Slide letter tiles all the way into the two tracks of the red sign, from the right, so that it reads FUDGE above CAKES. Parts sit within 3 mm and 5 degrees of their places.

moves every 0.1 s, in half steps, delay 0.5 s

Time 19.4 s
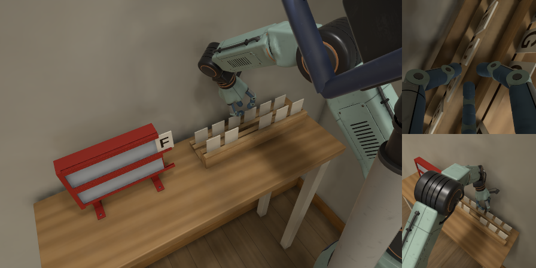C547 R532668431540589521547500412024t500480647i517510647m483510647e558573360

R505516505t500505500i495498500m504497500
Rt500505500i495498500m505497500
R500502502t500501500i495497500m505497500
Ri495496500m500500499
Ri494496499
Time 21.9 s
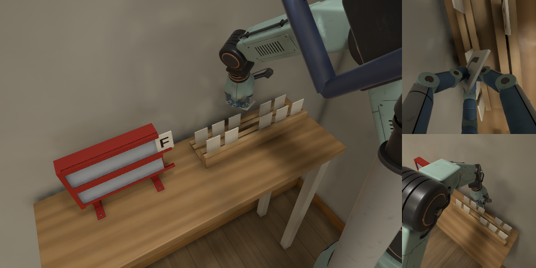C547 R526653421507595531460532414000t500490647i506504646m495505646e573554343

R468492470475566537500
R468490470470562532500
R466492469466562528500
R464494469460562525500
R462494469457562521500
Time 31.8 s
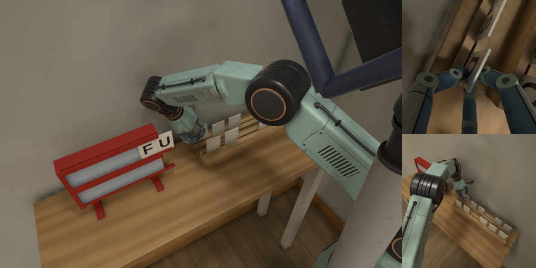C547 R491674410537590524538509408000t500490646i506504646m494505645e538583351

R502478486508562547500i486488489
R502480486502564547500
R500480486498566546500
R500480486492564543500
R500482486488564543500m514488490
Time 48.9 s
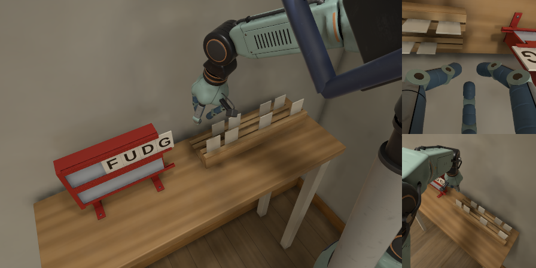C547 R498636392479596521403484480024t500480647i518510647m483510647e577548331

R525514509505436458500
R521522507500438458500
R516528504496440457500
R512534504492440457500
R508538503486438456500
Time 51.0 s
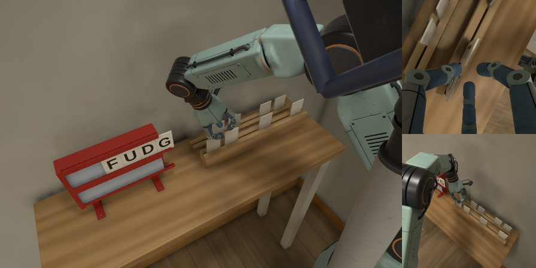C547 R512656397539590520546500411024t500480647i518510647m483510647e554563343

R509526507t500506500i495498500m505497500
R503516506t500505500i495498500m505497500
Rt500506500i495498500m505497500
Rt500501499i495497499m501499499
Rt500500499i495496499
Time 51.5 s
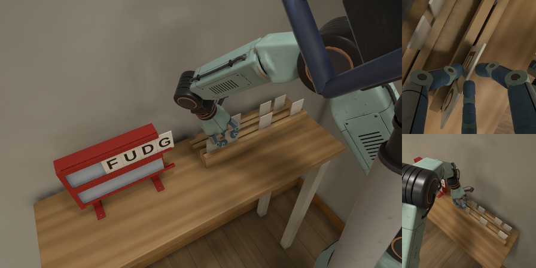C547 R515669399539590521547500412016t500485647i515508647m487508647e552566346

Ri495496499
Rt500503499i499498499m502498499
Rt500509496i494495495m509494495
R500498500t500514493i487492491m515490491
R500484500t500517491i483489488m518488488
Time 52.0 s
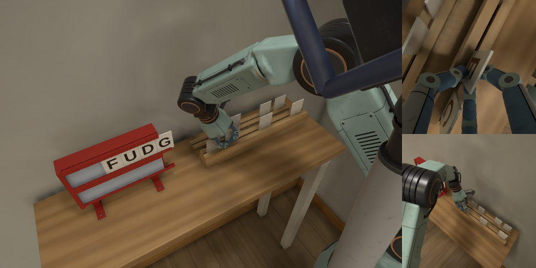C547 R516672400538590521547500412006t500489647i509506647m491506647e552567347

R502466500m516489489
R502454500502504502500i484489488
R504448501505508505500m515489489
R506448501514524516500
R506452497521540527500
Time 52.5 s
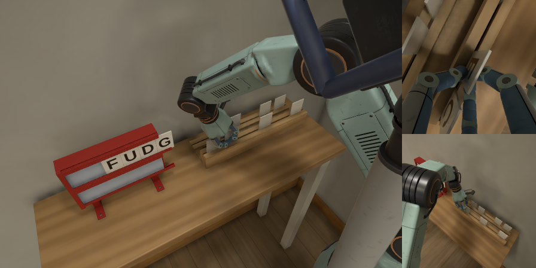C547 R516671400539590521547500412001t500490647i506505646m494505646e552566346

R499460492524550535500
R492466487525556542500
R486472484523560543500
R484476484516562545500
R482482485510562544500
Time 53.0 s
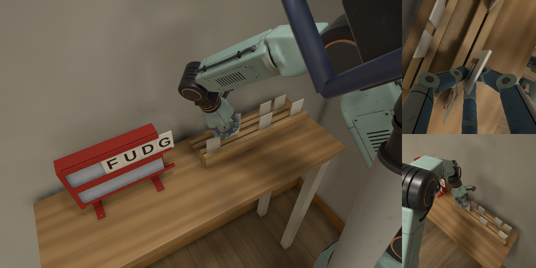C547 R517659400533591523535511407000t500491647i506505646m494505646e560559341

R482484485508564545500i485488488m514488489
R482486485502564545500
R484488486496564544500
R481490487491566541500
R479490489487564541500
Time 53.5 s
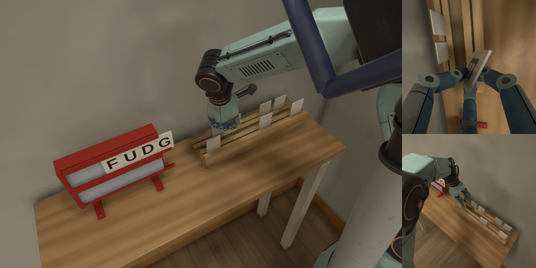C547 R513651396511595530475531409000t500491647i506505646m494505646e571551334

R479492489481564538500
R479492489475564533500
R479494489472564531500
R477496491468564528500
R477494491464562526500
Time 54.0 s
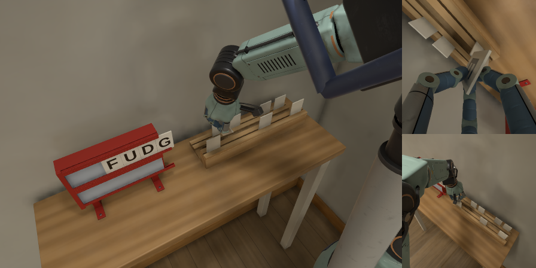C547 R508648392490595528419509443000t500491647i506504646m494505646e578548330

R475496493461562521500t500516491i486487489m513488490
R473498492455562516500
R471500494452560512500
R469500494453560508500
R466502496451558504500
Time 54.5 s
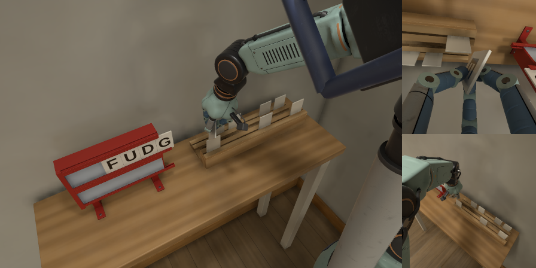C547 R501646389475596516403475501000t500491647i506504646m494505646e578548331

R464504497454552500500
R462508499458546498500
R467510502470534498500
R475508503480520497500
R488504502490510499500
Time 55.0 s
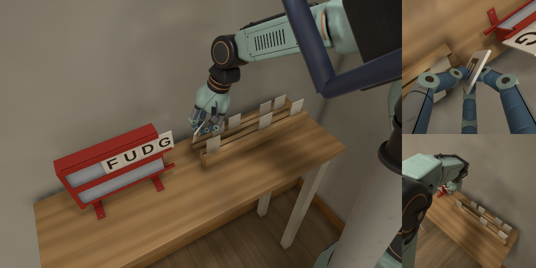C547 R493646387466594493426478564000t500490647i506504646m494504646e573552339

hold
R500500500502500502500
hold
hold
R493502495498500498500
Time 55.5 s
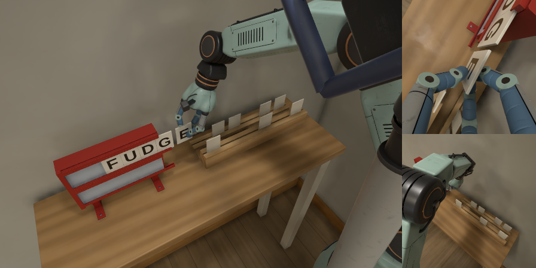C547 R485647386464590477451502587000t500490647i506504646m494504646e566558345

R483502490497502496500t500517490i487487489m512487491
R477502489
R477502489
R478502487
R476504487
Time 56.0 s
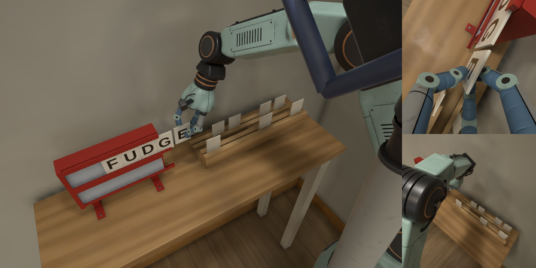C547 R485648386463590478452502588000t500490647i506504646m494504646e566558345

R474504486500500498500t500515491i484490488m517490488
R474504486
R476502487
R479500487
R487502492
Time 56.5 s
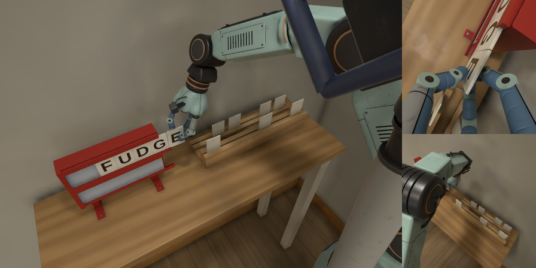C547 R479648383464590477453504588000t500490647i506504646m494504646e562560345

hold
Rm516489488
hold
Rt500511494i487492491m512492491
R500500500t500504498i496497497m504497497
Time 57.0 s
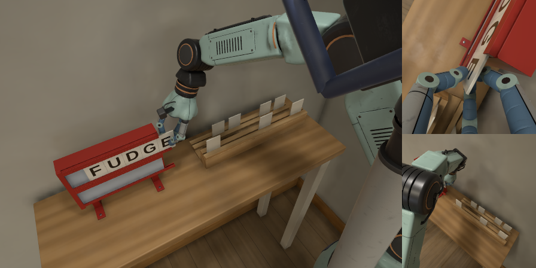C547 R473649380465591477453504588000t500491646i506505646m495505646e559561345

R500498500t500499500i501500500m499500500
Rt500497500i503501500m497501500
Rt500495500i504502500m496502500
Rt500494499i507503500m493503500
R500500502t500496500i507503501m493502501
Ri505501501m495501501
R501500504t500497500i507503501m495502500
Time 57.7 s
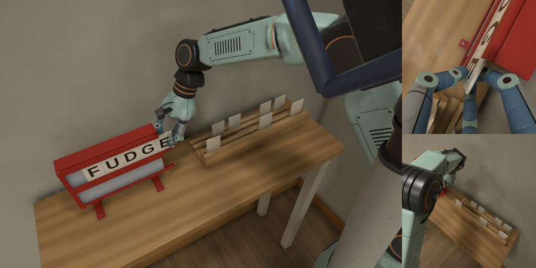C547 R472649380465591477453504588005t500488647i507506646m493506646e559561345

R507500507t500497500i508503501m497502500
R515498510i508503501
R522498513i504502501
R526498514500502500500i499500500
R526498514501514504500i498499500
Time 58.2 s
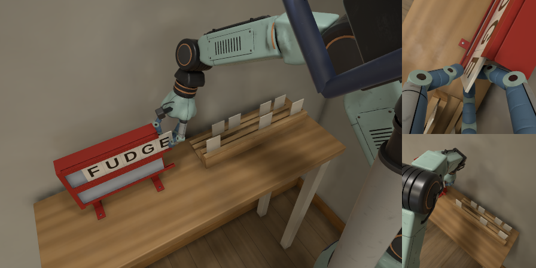C547 R473649380465591477453504588018t500483646i513508646m485509646e559561345

R524498513501526510500i498499500
R522498513500532512500
R519498511500534512500
R515498510502534512500
R511498508502534514500
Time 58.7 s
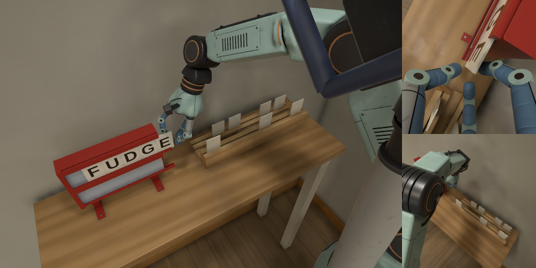C547 R478648384463590479456503590025t500480646i519511647m483510646e563559345

R507498505500534514500
R502500502500534512500
R494500497502532512500
R489500492502530512500
R481500489501520508500
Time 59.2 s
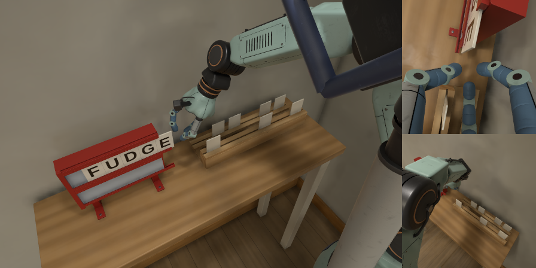C547 R482647387447585493485499599024t500480646i518510647m483510646e572553339

R474500486
R470500484
R468500482
R470500484
R474500484
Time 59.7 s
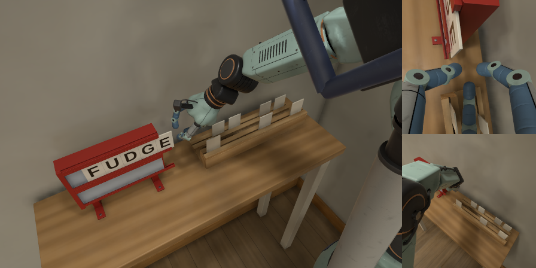C547 R480647386439578510513498599024t500480646i518510647m483510646e575550335

R479500489
R485500492
R491500495
hold
hold
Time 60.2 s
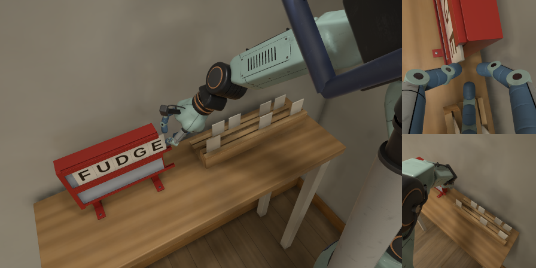C547 R472647382439578510513498599024t500480646i518510647m483510646e571551334

hold
R515498508
R528496516502496498500
R532496516519484492500
R530500514538468487500
R525502511551458482500
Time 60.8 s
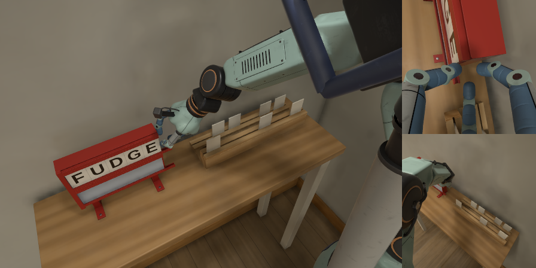C547 R470647381439578510513498599024t500480646i518510647m483510646e570551334

R519502509553454479500
R516500504552454475500
R514502504550452472500
R512502504550450470500
R512502504547450468500
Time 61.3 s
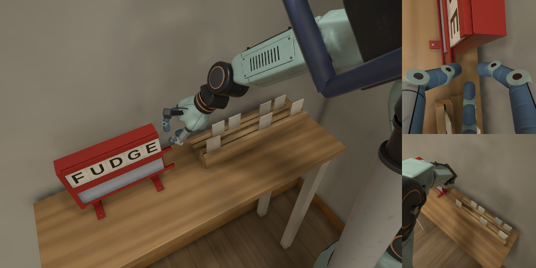C547 R477647384442580515496479598024t500480646i518510647m483510646e574550333

R512502504545450466500
R512502504541450463500
R512504504537448461500
R510504503536446458500
R510504503532446458500
